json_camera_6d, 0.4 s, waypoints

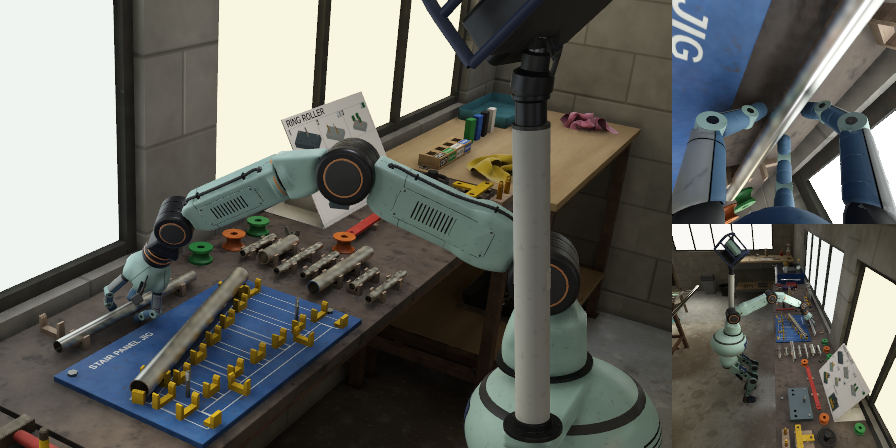R -418 165 1780, -49 67 56, -71 -68 20, 45, tips 0 -30 146, 26 15 147, -26 15 147. Base. Camera 1707, 7 -92 -38
{"arm": {"position": [-0.418, 0.165, 1.780], "rotation": [-0.513, 0.295, -0.806, -0.707, -0.677, 0.202], "gripper": 0.045, "thumb": [0.000, -0.030, 0.146], "index": [0.026, 0.015, 0.147], "middle": [-0.026, 0.015, 0.147]}, "base": [0.000, 0.000, 0.000]}

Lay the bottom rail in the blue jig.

{"arm": {"position": [-0.418, 0.164, 1.778], "rotation": [-0.505, 0.293, -0.812, -0.714, -0.671, 0.202], "gripper": 0.028, "thumb": [0.000, -0.023, 0.146], "index": [0.018, 0.011, 0.145], "middle": [-0.018, 0.010, 0.145]}, "base": [0.000, 0.000, 0.000]}
